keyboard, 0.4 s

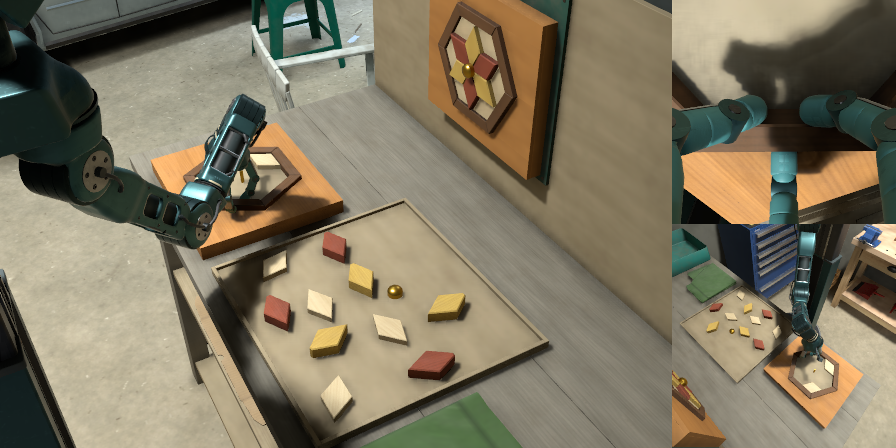R -284 1049 1427, 0 100 -3, 83 -2 -56, 28, tips 0 -21 151, 18 10 151, -22 13 152. Base. Camera 1098, -4 62 78, 100 6 0

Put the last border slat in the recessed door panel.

> z2 thumb 0 -5 1 index 5 3 2 middle -10 5 4
